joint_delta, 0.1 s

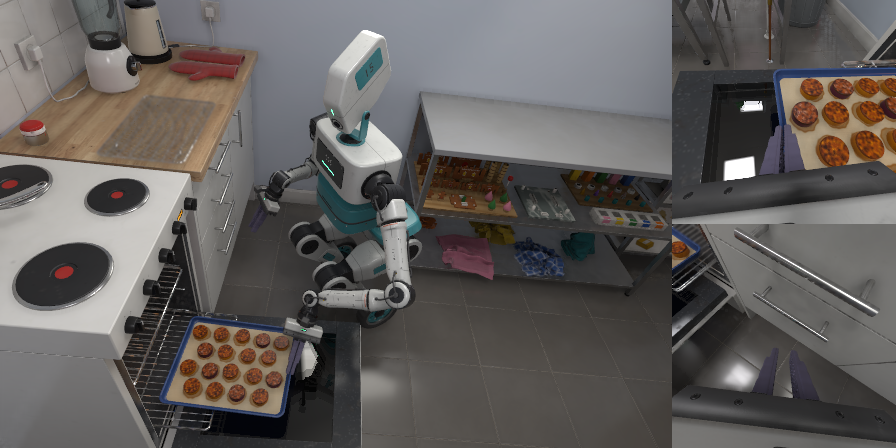R joints -15 25 -21 135 1 -86 34, 362 -215 419, 48 -2 -87, -5 -100 0, 21. L joints 17 54 -58 101 2 -71 120, 451 417 334, 48 44 -75, 81 -54 20, 3. Torso joints 17. Base. Camera 764 1068 1669, -40 -63 -67, -88 46 10

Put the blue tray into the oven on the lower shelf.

R500500500500499499500500 L471529507519489501528497 B500500479
